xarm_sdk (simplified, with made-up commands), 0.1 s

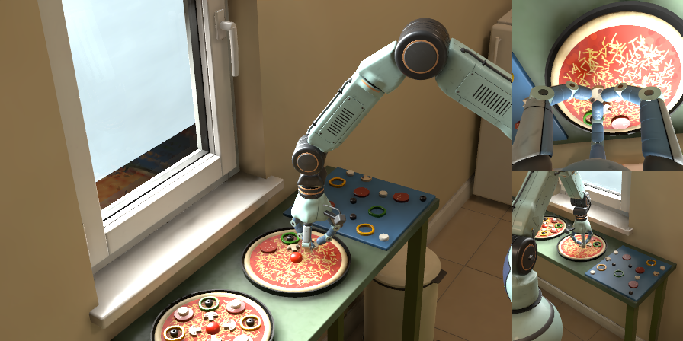R 510 104 47, 0 -1 -100, 76 64 -1, 15, tips 0 -18 133, 13 8 132, -12 7 132. Base. Camera -81 1436 1097, 42 -76 -50, -89 -46 -5
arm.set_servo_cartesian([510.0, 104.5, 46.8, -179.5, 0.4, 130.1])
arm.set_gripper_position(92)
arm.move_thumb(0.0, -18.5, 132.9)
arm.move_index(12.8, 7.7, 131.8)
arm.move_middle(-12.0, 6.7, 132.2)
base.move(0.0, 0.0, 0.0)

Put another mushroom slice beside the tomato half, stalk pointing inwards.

arm.set_servo_cartesian([512.2, 109.0, 30.3, -180.2, 0.3, 128.7])
arm.set_gripper_position(5)
arm.move_thumb(0.0, -14.4, 130.0)
arm.move_index(10.5, 4.9, 129.9)
arm.move_middle(-10.2, 4.4, 131.0)
base.move(0.0, -0.2, 0.0)
